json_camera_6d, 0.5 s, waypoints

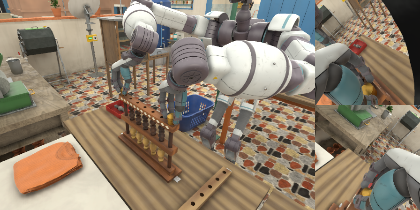R -152 -72 829, 0 87 49, -78 -31 55, 21, tips 36 38 152, 34 79 154, 8 81 154. L 49 38 635, 0 87 49, 38 45 -81, 27, tips 25 -33 153, 34 -82 154, 7 -79 153. Base. Camera 623, 0 -87 -49
{"right": {"position": [-0.152, -0.072, 0.829], "rotation": [-0.628, 0.381, -0.678, -0.778, -0.312, 0.545], "gripper": 0.021, "thumb": [0.036, 0.038, 0.152], "index": [0.034, 0.079, 0.154], "middle": [0.008, 0.081, 0.154]}, "left": {"position": [0.049, 0.038, 0.635], "rotation": [0.927, -0.183, 0.328, 0.376, 0.453, -0.809], "gripper": 0.027, "thumb": [0.025, -0.033, 0.153], "index": [0.034, -0.082, 0.154], "middle": [0.007, -0.079, 0.153]}, "base": [0.000, 0.000, 0.000]}

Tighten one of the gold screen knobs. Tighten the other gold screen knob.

{"right": {"position": [-0.151, -0.072, 0.829], "rotation": [-0.625, 0.385, -0.679, -0.781, -0.310, 0.542], "gripper": 0.045, "thumb": [0.021, 0.024, 0.153], "index": [0.034, 0.090, 0.154], "middle": [0.009, 0.091, 0.154]}, "left": {"position": [0.049, 0.037, 0.636], "rotation": [0.927, -0.184, 0.327, 0.375, 0.451, -0.810], "gripper": 0.046, "thumb": [0.022, -0.025, 0.153], "index": [0.033, -0.091, 0.154], "middle": [0.008, -0.092, 0.154]}, "base": [0.000, 0.000, 0.000]}
